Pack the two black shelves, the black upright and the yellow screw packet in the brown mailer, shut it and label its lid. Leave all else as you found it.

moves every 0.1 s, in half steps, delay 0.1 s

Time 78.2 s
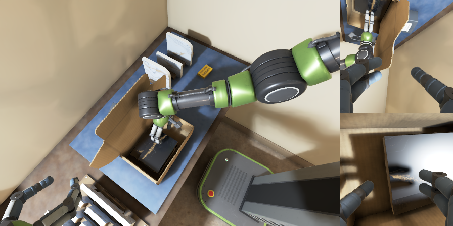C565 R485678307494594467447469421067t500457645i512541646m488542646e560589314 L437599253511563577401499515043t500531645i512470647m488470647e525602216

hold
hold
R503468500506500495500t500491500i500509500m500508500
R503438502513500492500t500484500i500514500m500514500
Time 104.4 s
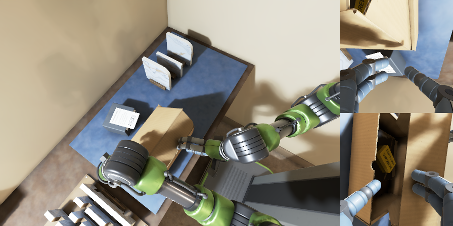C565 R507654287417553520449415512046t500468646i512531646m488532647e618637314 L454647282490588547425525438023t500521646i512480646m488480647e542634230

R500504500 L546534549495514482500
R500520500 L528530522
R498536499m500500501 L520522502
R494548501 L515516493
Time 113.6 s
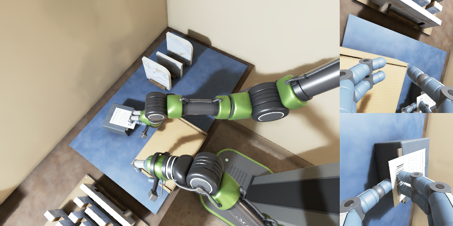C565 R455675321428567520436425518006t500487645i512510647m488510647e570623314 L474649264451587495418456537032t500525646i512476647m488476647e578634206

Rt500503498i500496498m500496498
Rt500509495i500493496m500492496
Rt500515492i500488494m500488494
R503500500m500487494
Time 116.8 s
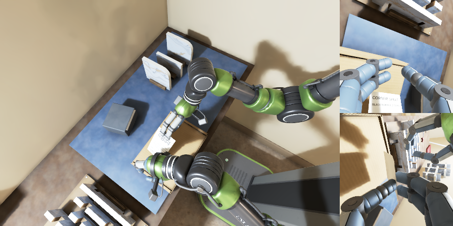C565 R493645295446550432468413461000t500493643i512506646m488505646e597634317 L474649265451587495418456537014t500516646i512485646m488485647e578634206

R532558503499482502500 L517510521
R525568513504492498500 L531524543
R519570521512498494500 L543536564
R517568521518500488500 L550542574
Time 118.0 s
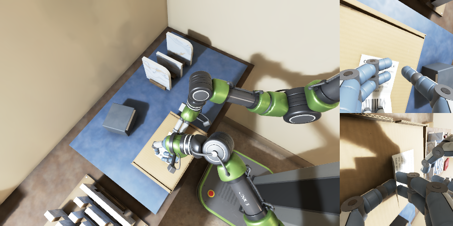C565 R500666299456563436465422448000t500493643i512506646m488505646e602635317 L486659282451587495418456537014t500516646i512485646m488485647e571635206

Rt500499500i500499500m500499500 L524538532
Rt500498500i500502500m500502500 L528546537
Rt500497500i500503500m500503500 L521538529
Rt500497500i500504500m500504500 L513526516
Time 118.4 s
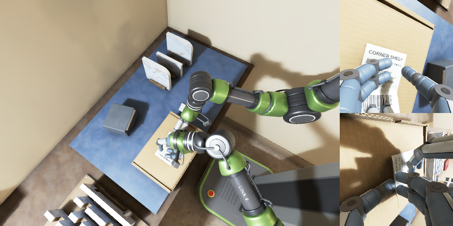C565 R500666299456563436465422448000t500492644i512507646m488506646e602635317 L489665287451587495418456537014t500516646i512485646m488485647e569635206

R500496500t500497500i500504500m500504500 L507518507
Rt500497500 L504512501
R500498500 L499508494
R498500499t500498500 L490506486m500494502
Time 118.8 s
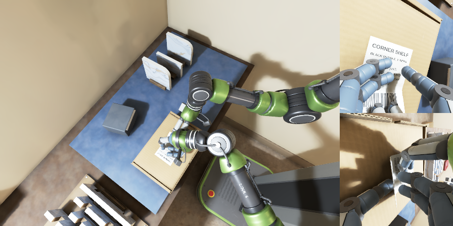C565 R500666299456563436465422448006t500488644i512511646m488510646e602635317 L490668288451587495418456536012t500516646i512485646m488490645e569635207

R498500496t500499500 L483504476m500492503
R496498495 L478504465m500491503
R497498493 L474502457m500490504
L474504460m500489504
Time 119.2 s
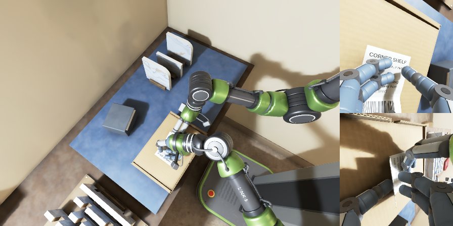C565 R500666299456562436465422448006t500487644i512511646m488511646e602635317 L487668285451587496418456536012t500516646i512485646m488490644e570635206

R498500496 L481504467m500489504
L488504479m500488504
Rt500500501 Lm500487505
Lm500486505
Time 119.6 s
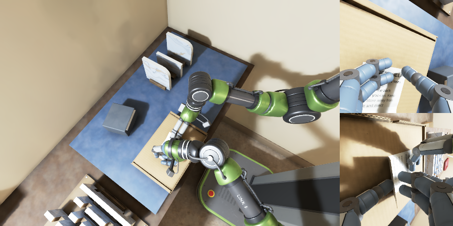C565 R499666299456563436465422448006t500488643i512511646m488511646e601635317 L484668280451587496418456536012t500516646i512485646m488488645e573635204

Lm500486505
Lm500486505
Rt500498500 L501506496m500485505
L506508502
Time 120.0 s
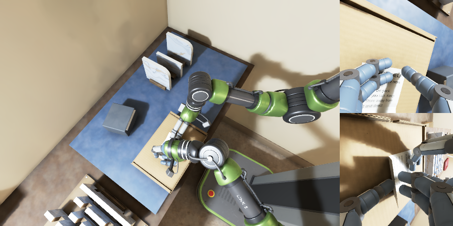C565 R499666299456563436465422448005t500489644i512511646m488511646e601635317 L484667280451587496418456536013t500516646i512485646m488488645e573635204

L512508511m500484505
L521508522m500483505
Rt500498501 L527508534m500482505
L528508537m500481505
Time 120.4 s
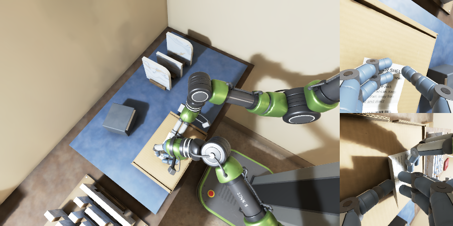C565 R499666298456563436465422448005t500488643i512511646m488511646e601635317 L487667283451587495418456536012t500516646i512485646m488488645e571635205

L525508534
L517508521m500480506
L509508511m500479506
hold
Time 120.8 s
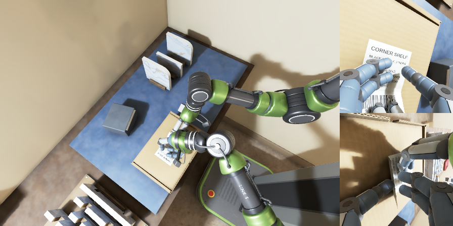C565 R499666298456563436465422448006t500488644i512511646m488511646e601635317 L489667287451587495418456536013t500516646i512485646m488488645e569635206

Rt500499501 Lm500478506
Ri500501500m500501500
Ri500502500m500503500 Lm500477506
R505498506
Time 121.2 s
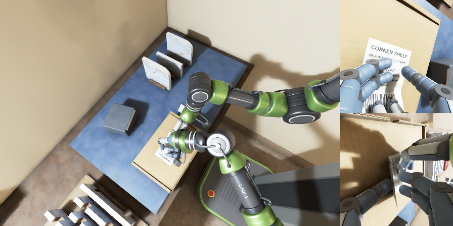C565 R499666298456563436465422448007t500486644i512511646m488511646e601635317 L489667287451587495418456536013t500516646i512485646m488488646e569635207

R509498511t500499501i500502501 Lm500476505
R515498518
R517498521t500499501 Lm500475505
R515496520
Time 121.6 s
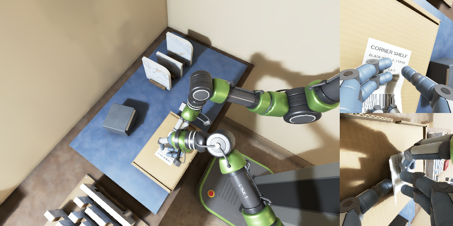C565 R500666300456563436465422448011t500486645i512514647m488513646e602635317 L489667288451587495418456536013t500516646i512485646m488487646e569635207

R512496518 L504510501m500475506
R509496511 Lm500474506
hold
hold
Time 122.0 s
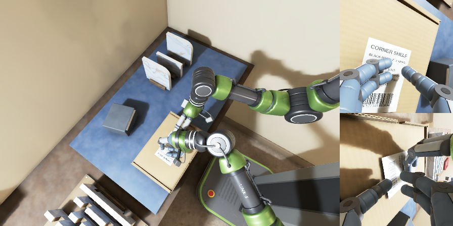C565 R502665303456563436465422448011t500485646i512514647m488513646e604635317 L489667288451587495418456536013t500516646i512485646m488487646e569635207

Lm500473505
hold
hold
Lm500472506
R500500500
hold
Lm500471505
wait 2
R513486516492500504500t500492500i500508500m500508501 L508512506m500470505
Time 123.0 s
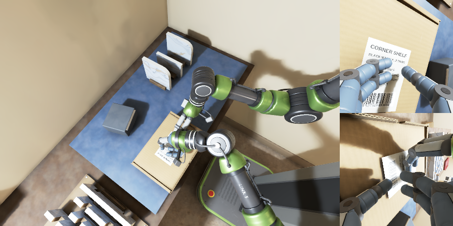C565 R502665303456563436465422448011t500485646i512514647m488513646e604635317 L489667288451587495418456536013t500516646i512485646m488486646e569635207

R525472534482500512500t500483500i500517500m500517501 L514512515
R542464559473500518500m500516500 L523512526
R550462574468500521500 L530512538
R556464584466500525500 L533512543m500471505
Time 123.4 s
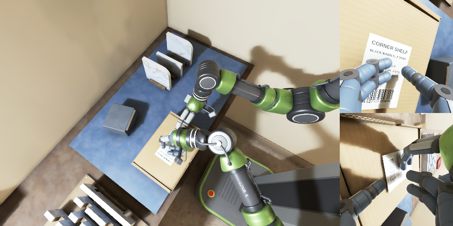C565 R505662308453555431469416455036t500472646i512526647m488526647e608636318 L491667290451587496418456536014t500516646i512485646m488485646e568636208

R556466584466500525500 L531512543
R550472572471500521500 L525514534
R540480558477500516500 L519514525m500472505
R525488534486500510500 L511514515
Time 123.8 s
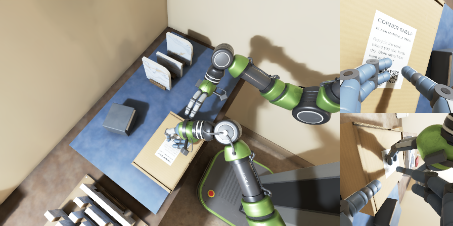C565 R515655321447533422482406473045t500468646i512531647m488530646e614636318 L496667297451587495418456536015t500516646i512485646m488484647e565636212

hold
R504498505 L503514502m500473505
hold
hold
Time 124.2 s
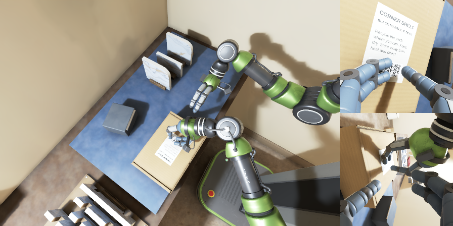C565 R518653326446526420486403479045t500468646i512531647m488530646e615636318 L497667298451587495418456536015t500516646i512485646m488484647e564636213

hold
Lm500474505
hold
R500502500 Lm500474506
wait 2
R499500502 Lm500474505
Lm500474505
Lm500475505
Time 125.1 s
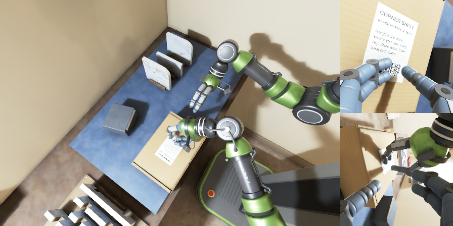C565 R518654326446526420486403479045t500468646i512531647m488530646e615636318 L497667298451587495418456536014t500516646i512485646m488484647e564636213

L501502498t500508500i500492501m500466503
L499478494t500513499i500487500m500459500
L491456474m500457499
L480444445t500507500m500463498
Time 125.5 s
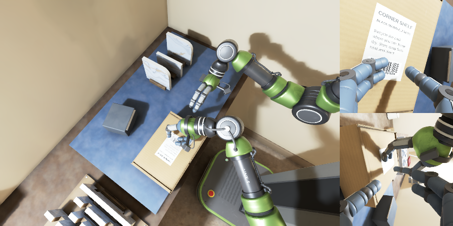C565 R517654326446526420485403479045t500468646i512531647m488530646e615637318 L497663298452587495418456537042t500526645i512475647m488459649e565636213

L471444416m500481497
L464450401m500516499
L463460396m500528500
L463466400m500527500
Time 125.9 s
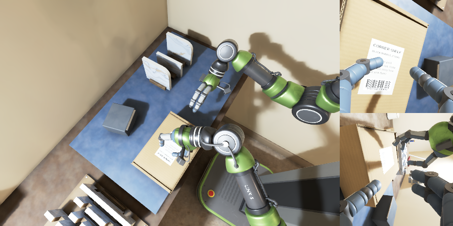C565 R518654326446526420486403479045t500468646i512531647m488530646e615636318 L492655285452587495418457537051t500529646i512472646m488450647e568635206

L467470411m500516499
L474474426
L484482447
L491490471
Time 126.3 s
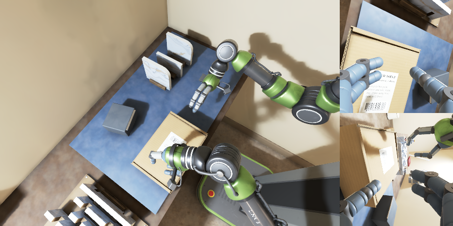C565 R517654326446526420486403479045t500468646i512531647m488530646e615636318 L486650270452587495418457537040t500529646i512472646m488471646e577633200

hold
hold
hold
hold
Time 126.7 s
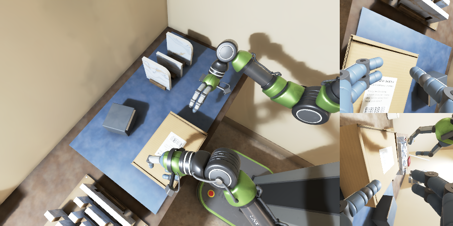C565 R517654326446526420486403479045t500468646i512531647m488530646e615636318 L485650268451587495418456537040t500529646i512472646m488471646e579633200

hold
hold
hold
hold
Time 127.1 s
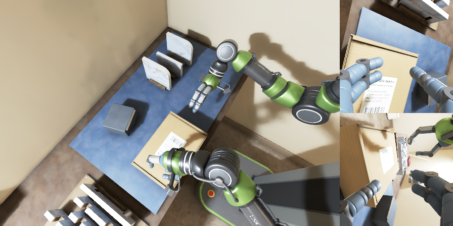C565 R517654326446526420486403479045t500468646i512531647m488530646e615636318 L485650268451587495418456537040t500529646i512472646m488471646e579633200

hold
hold
hold
hold
